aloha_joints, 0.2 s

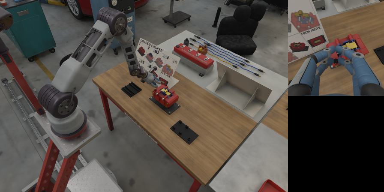R joints -6 54 112 38 -29 77, 751 -11 184, 61 -24 -75, -36 -93 0, 0, tips 19 -7 146, 18 6 146, -18 12 147, -18 -13 146. Torso joints 630. Base. Camera -18 -668 1149, 47 48 -74, 71 -70 -1
[-0.099, 0.938, 1.956, 0.665, -0.506, 1.335, 0.00, 0.019, -0.007, 0.146, 0.018, 0.006, 0.146, -0.018, 0.012, 0.147, -0.018, -0.013, 0.146, 0.630, 0.000, 0.000, 0.000]

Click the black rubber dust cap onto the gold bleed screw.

[-0.099, 0.938, 1.958, 0.665, -0.508, 1.337, 0.00, 0.019, -0.004, 0.145, 0.018, 0.000, 0.144, -0.018, 0.006, 0.144, -0.018, -0.007, 0.144, 0.630, 0.000, 0.000, 0.000]
